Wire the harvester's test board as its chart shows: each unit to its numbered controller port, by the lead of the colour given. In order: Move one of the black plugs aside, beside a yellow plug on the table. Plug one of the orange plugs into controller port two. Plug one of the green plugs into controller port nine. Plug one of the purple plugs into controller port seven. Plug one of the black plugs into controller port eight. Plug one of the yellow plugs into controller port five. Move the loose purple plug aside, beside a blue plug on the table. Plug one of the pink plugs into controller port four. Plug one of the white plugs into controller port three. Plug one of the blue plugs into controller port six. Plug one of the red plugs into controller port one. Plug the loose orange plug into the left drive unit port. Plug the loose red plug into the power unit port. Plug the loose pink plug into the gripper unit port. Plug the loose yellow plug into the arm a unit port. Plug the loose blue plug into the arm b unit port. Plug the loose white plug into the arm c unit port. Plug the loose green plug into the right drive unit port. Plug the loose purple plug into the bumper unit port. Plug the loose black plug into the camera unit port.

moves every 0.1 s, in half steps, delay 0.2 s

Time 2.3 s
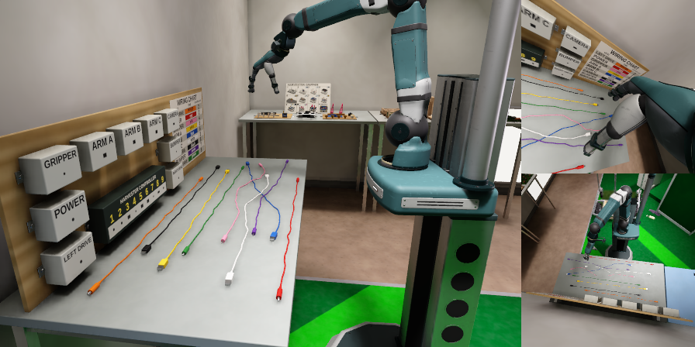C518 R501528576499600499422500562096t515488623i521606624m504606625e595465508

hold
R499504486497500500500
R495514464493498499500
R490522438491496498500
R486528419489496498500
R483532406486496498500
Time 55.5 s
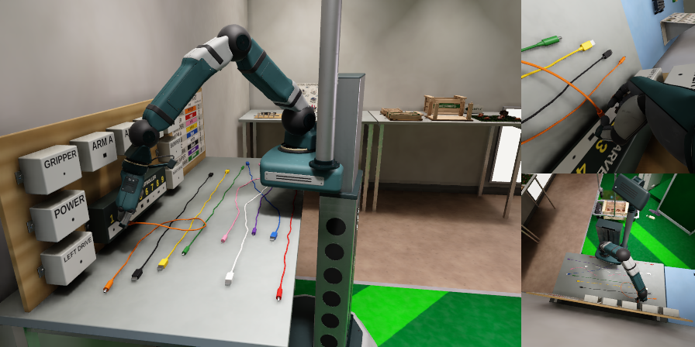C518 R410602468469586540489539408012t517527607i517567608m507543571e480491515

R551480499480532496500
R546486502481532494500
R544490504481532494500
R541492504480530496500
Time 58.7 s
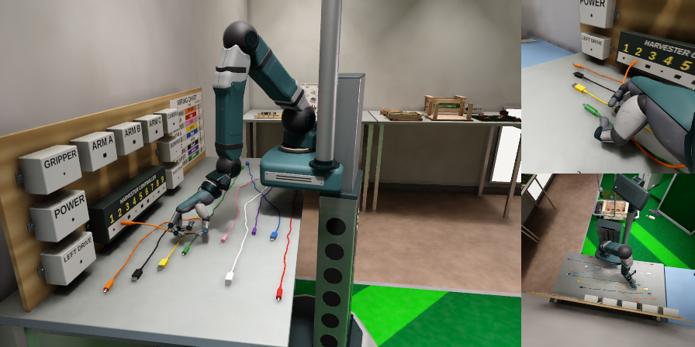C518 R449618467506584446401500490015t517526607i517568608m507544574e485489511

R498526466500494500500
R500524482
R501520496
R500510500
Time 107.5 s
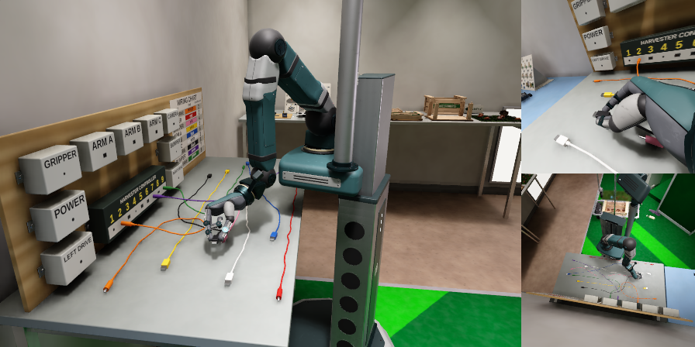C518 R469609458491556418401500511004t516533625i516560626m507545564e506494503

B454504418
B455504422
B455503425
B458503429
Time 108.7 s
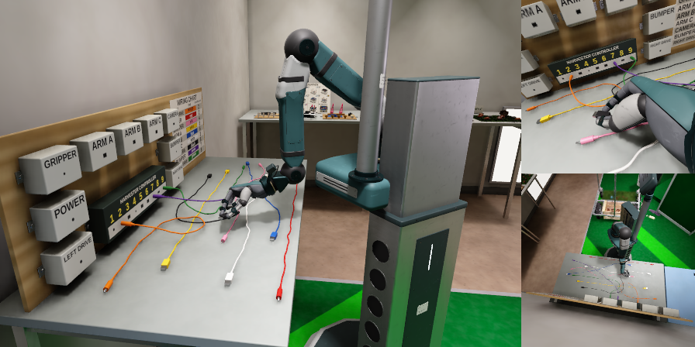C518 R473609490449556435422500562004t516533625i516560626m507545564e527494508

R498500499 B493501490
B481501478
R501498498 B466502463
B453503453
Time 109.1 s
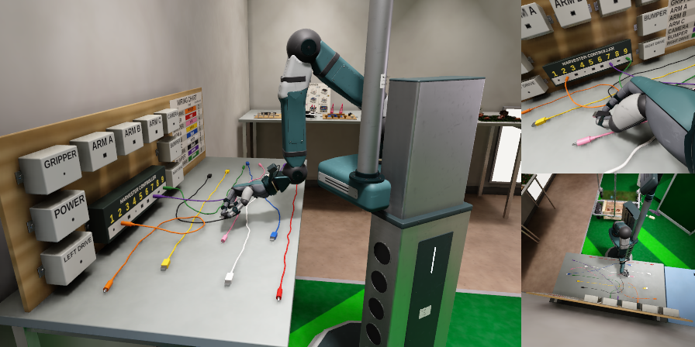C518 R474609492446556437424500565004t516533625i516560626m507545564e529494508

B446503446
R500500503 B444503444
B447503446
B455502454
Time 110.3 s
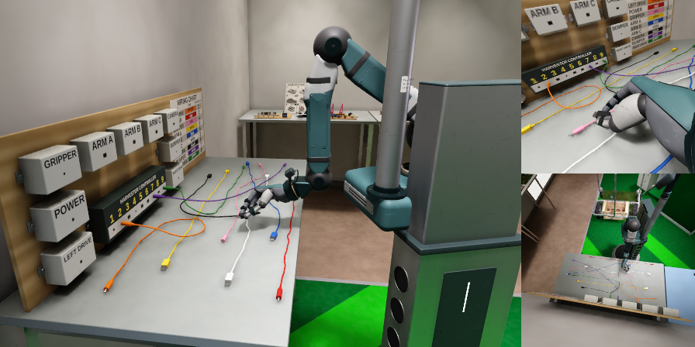C518 R487609490431556454445500583004t516533625i516560626m507545564e545494491

hold
hold
R477496490500498500500 B500500500
R450492481500494500500
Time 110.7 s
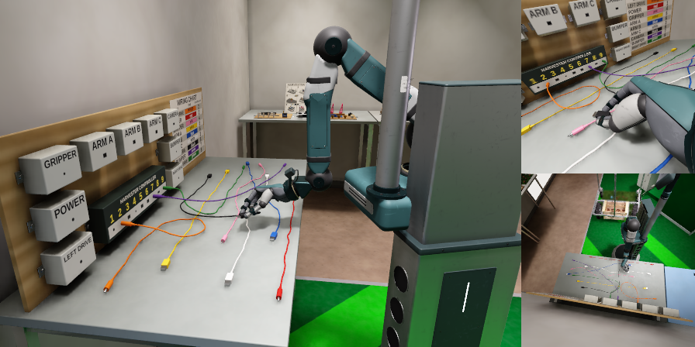C518 R487609491431556454445500583004t516533625i516560626m507545564e545494491

R430490471500492500500
R415488466500490500500t500510497i501491497
R408486463501490498500t500511496i502490496
R408486463501490498500t500513496i502488496
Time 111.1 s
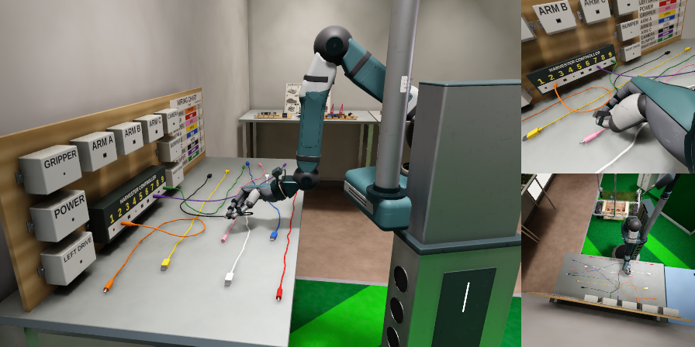C518 R475608486433556451441500581004t516533625i516560626m507545564e545494488

R424488469500492500500t500513496i502487496m500500499
R442490476t501514495i502485495
R468494488500498500500t501515495
Rt501513496i502487496
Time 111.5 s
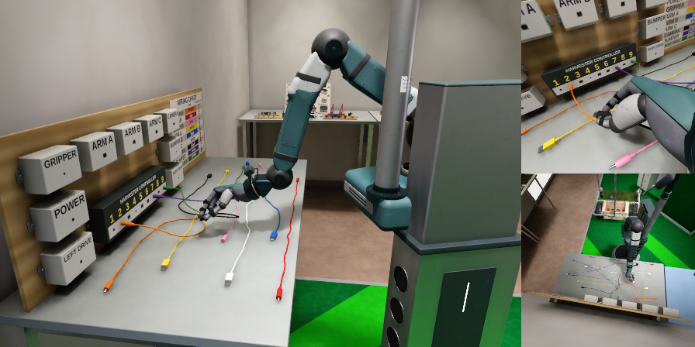C518 R457605478437557447436500577003t516534624i515560626m507545563e543496484

Rt501511496i502488496
Rt500507498i501492498
Rm500500501
Rt501507498 B496500496
B488500488
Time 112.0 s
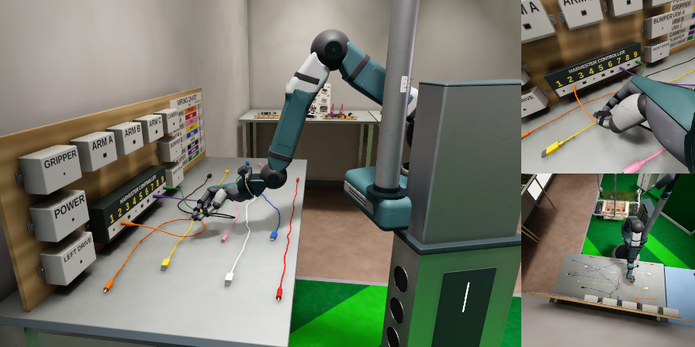C518 R455605477437557447435500576003t516534624i515560626m507545563e543497483

B478500481
B469501475
R501500498 B462501468
R502500501 B455501462
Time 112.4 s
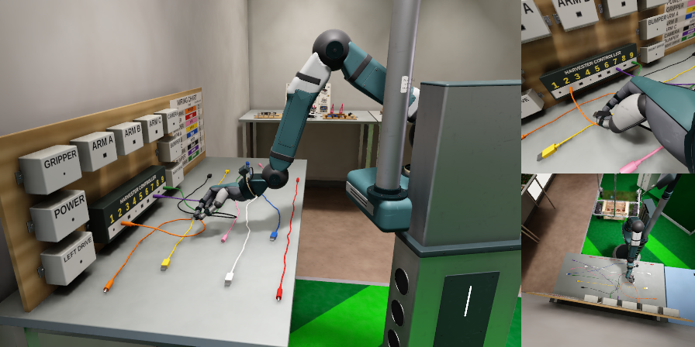C518 R456605479435556449439500579004t516534624i515560626m507545563e544497481

B448502455
B442502446
R500498500 B437503441
B434503437
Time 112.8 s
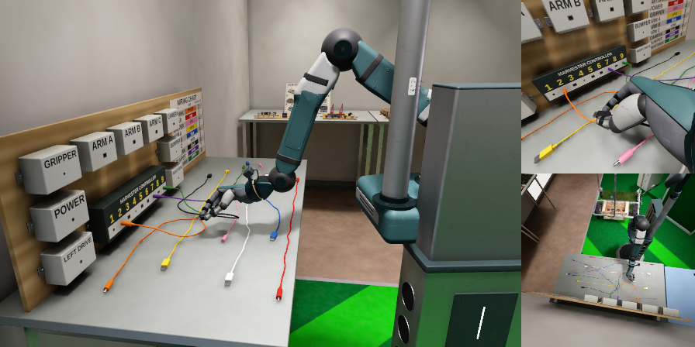C518 R461605479429556457448500586004t516534624i515560626m507545564e548497470

B431504434
R500500500 B430504434
B429504433
B431504435
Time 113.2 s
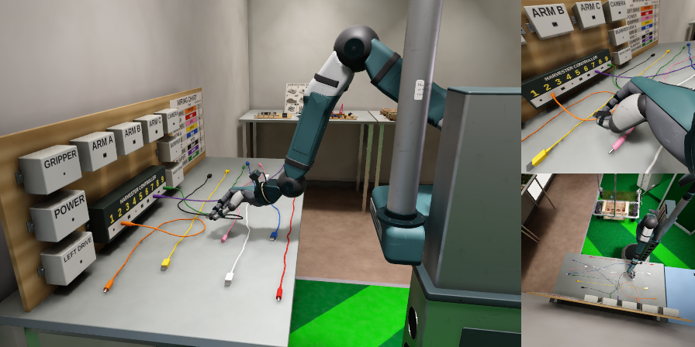C518 R468605478423557471465500594004t516534624i515560626m507545564e552497454

B433504436
B436504439
B441504444
B446503450
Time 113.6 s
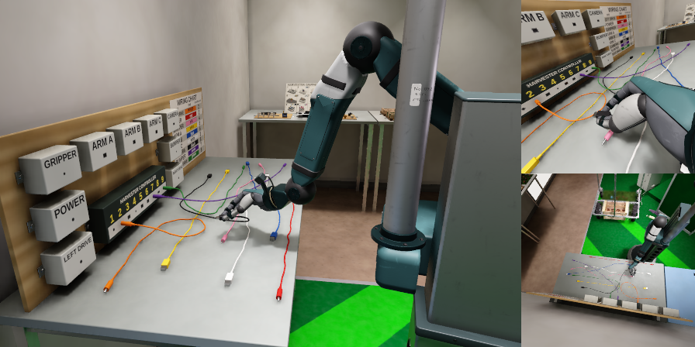C518 R475605476418557487484500599004t516534624i515560626m507545564e553497436

B452503456
R500500500 B459502462
B467502470
R500500500 B475501479
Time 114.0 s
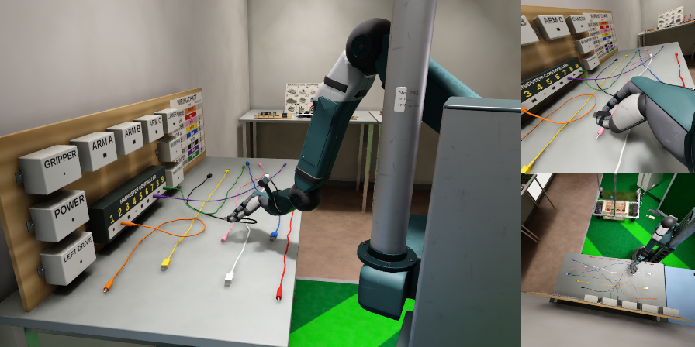C518 R480605474418557500500500600004t516534624i515560626m507545564e551497422

B483501487
R498500499
hold
hold
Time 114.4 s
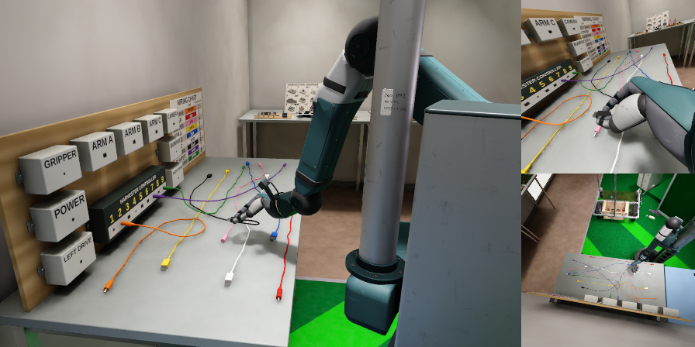C518 R482605472418557506508500600004t516534624i515560626m507545564e549497415

hold
hold
hold
hold
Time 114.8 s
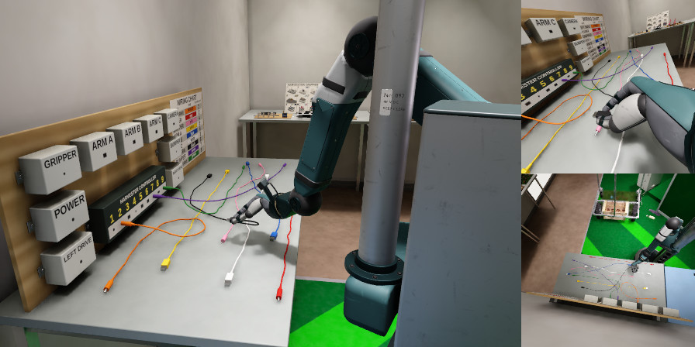C518 R482605472418556506507500600004t516534624i515560626m507545564e549497415

hold
hold
hold
hold
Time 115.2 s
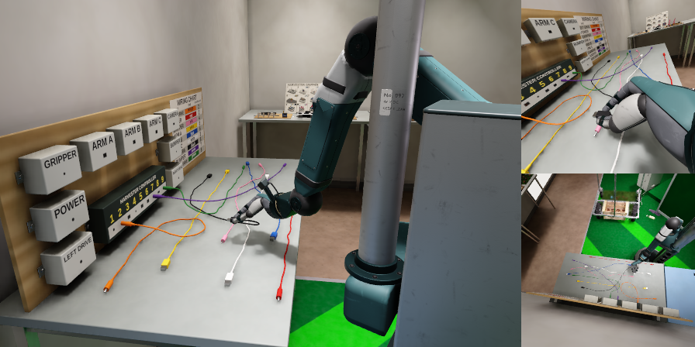C518 R482605472418556506508500600004t516534624i515560626m507545564e549497415

R502500501
B500500501
B500500503
R503500500 B500500504
R504500501 B500500505
R506498505500502500500 B501500506
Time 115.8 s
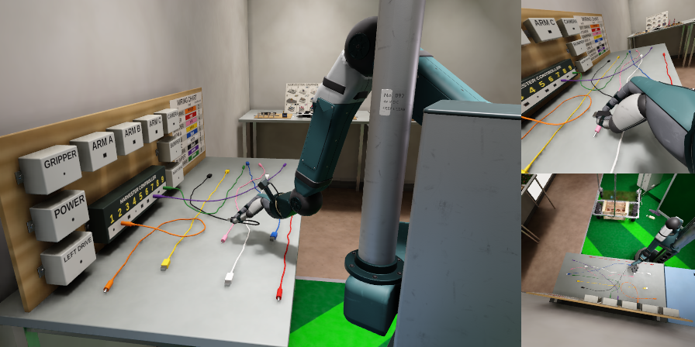C518 R482605472418556506507500600004t516534624i515560626m507545564e549497415

R506498505 B501500507
R509500508500502500500 B500500507
R511500509500502500500 B500500508
R512500508500504500500 B501500510
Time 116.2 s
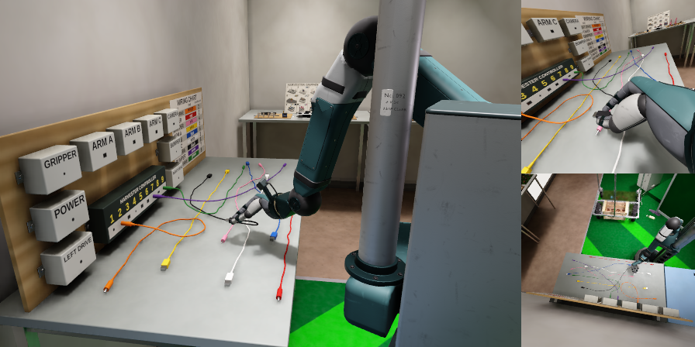C518 R481605471418557505507500600004t516534624i515560626m507545564e548497415

R513500509 B501500511
R515498513500504500500 B501500511
R517498514500504500500 B501500512
R518500516500504500500 B501500513
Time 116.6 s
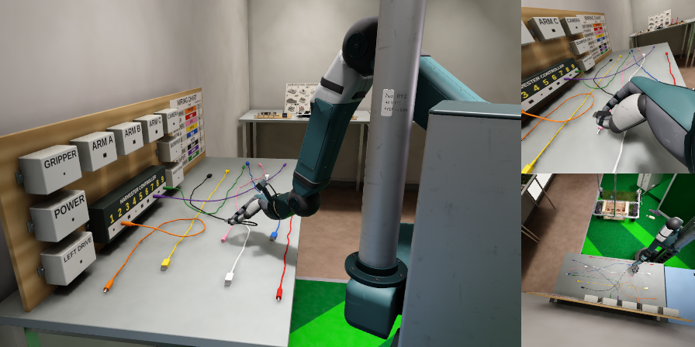C518 R481605471418557505506500600004t516534624i515560626m507545564e548497415

R518500516500504500500 B501500514
R521500516500506500500 B501500515
R522498517500506500500 B501500516
R523500520500506500500 B501500517
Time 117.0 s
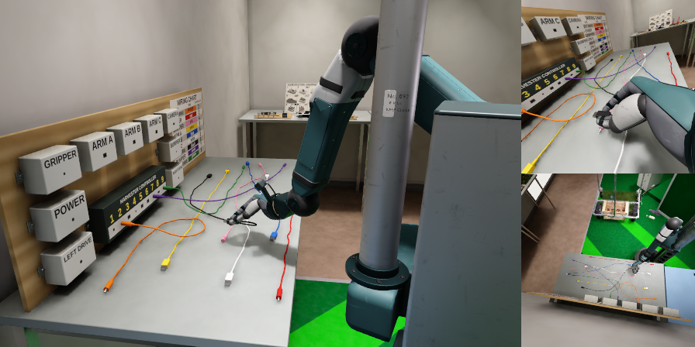C518 R480605470418557504505500600004t516534624i515560626m507545564e547496415

R524500521500506500500 B501500518
R526500522500506500500 B501500518
R530500523500508500500 B501500519
R530500523500508500500 B501500520
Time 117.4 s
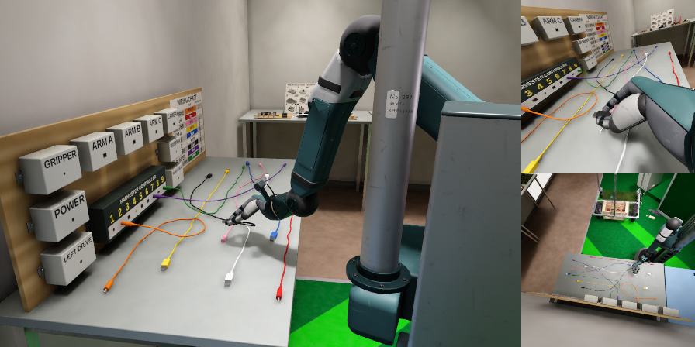C518 R479605469418556503504500600004t516534624i515560626m507545564e547496415

R529500525500508500500 B501500521
R530500526500508500500 B502500521
R532500528500508500500 B502500521
R535498530500508500500 B501500522
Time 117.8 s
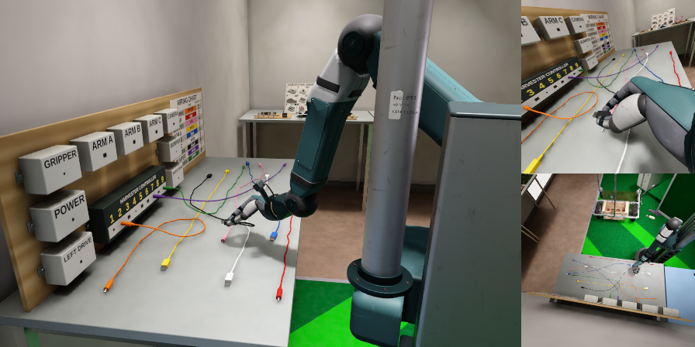C518 R478605468417556503504501600004t516534624i515560626m507545564e546496416

R535498527500508500500 B501500523
R535500527500508500500 B502500524
R536502531500510500500 B502500524
R538500533500510500500 B501500523
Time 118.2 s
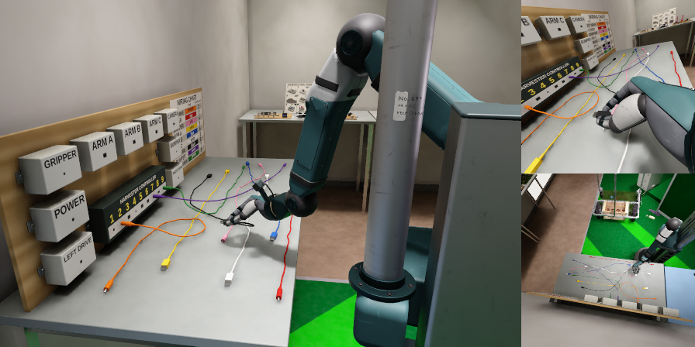C518 R478604468417556502503501600004t516534624i515560626m507545564e545495416

R536500531500510500500 B501500524
R538500533501510498500 B502500525
R538500533501510498500 B502500525
R539500534500510500500 B502500525
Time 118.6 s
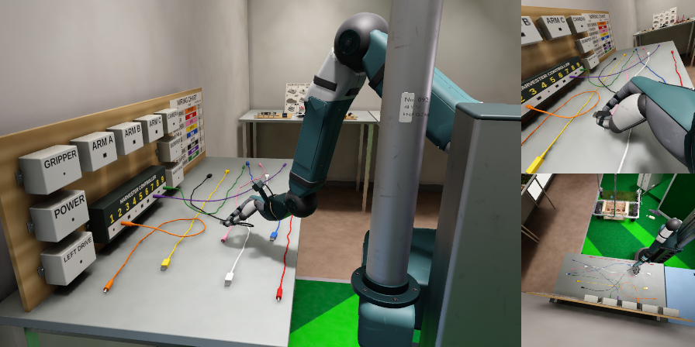C518 R477605468417556502503501600004t516534624i515560626m507545564e544495417

R539500531500510500500 B501500525
R539500534500510500500 B501500525
R539498534500510500500 B502500525
R539498534500510500500 B502500526
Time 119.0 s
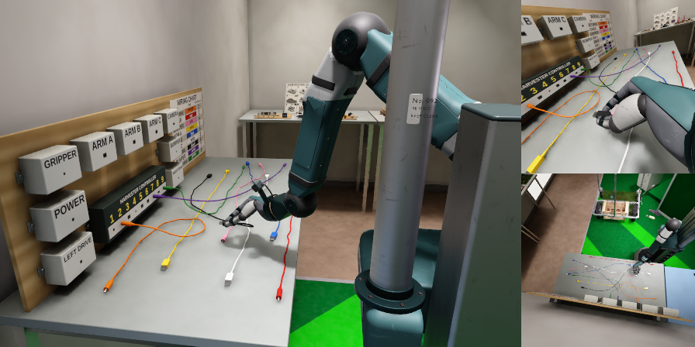C518 R477605467417556501502500600004t516534624i515560626m507545564e543495417

R541500535500510500500 B502500526
R539500534500510500500 B502500525
R539500534500510500500 B502500525
R541500535500512500500 B501500525
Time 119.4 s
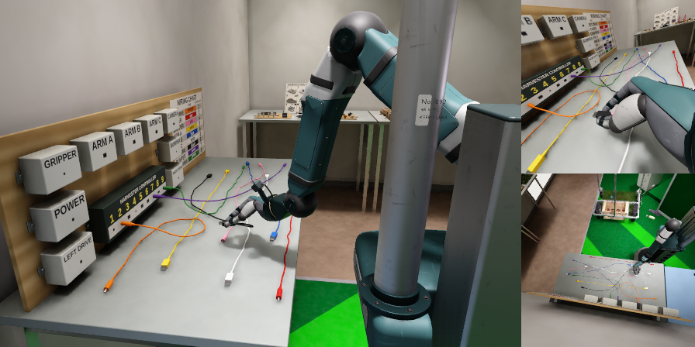C518 R477605467417556501502501600004t516534624i515560626m507545564e543494418

R539500534500510500500 B501500525
R539500534500510500500 B502500525
R539500534500510500500 B502500524
R538500536500510500500 B502500523
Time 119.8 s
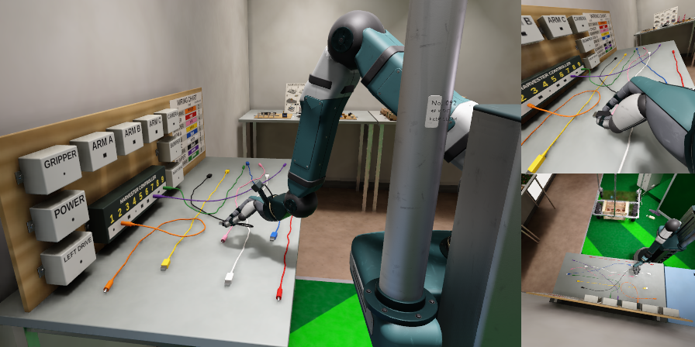C518 R477605467417556501502501600004t516534624i515560626m507545564e542494419

R539498534501510498500 B501500523
R538498533500510500500 B501500524
R536500531500510500500 B502500523
R535502530500510500500 B502500522
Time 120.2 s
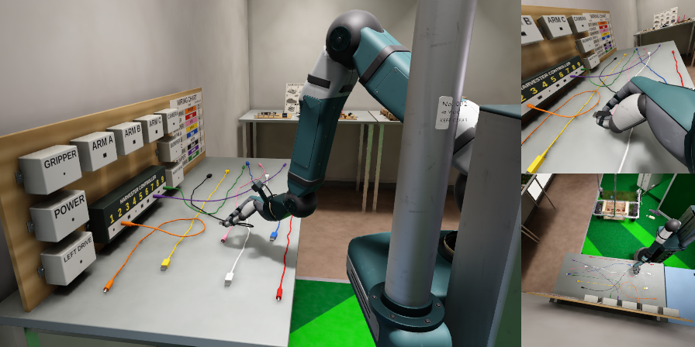C518 R477605467418557502502500600004t516534624i515560626m507545564e541494419

R536502531500510500500 B501500521
R535500530500510500500 B501500521
R533498529501510498500 B502500521
R533500529501508498500 B502500520
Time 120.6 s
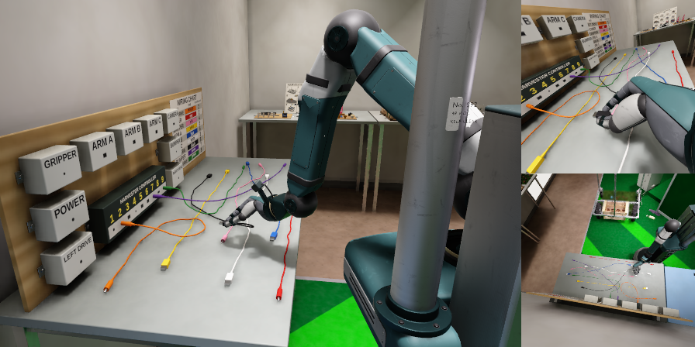C518 R478605467417556502503501600004t516534624i515560626m507545564e540493420

R533500529500510500500 B501500519
R532500528500510500500 B501500518
R530500526500508500500 B501500517
R529500528500508500500 B501500516
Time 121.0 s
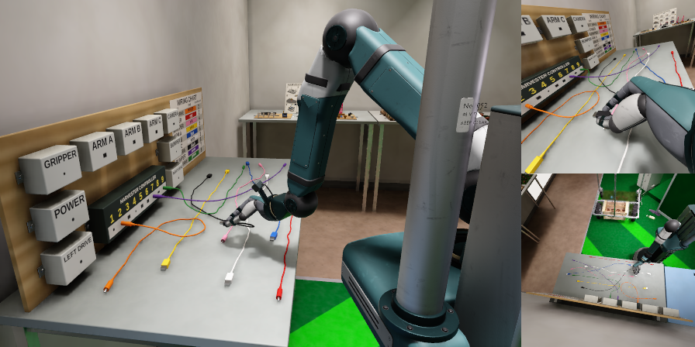C518 R478605468417556502503501600004t516534624i515560626m507545564e540493421

R527500524500508500500 B501500516
R526500522501506498500 B501500515
R524500521501506498500 B501500514
R524498521500506500500 B501500513
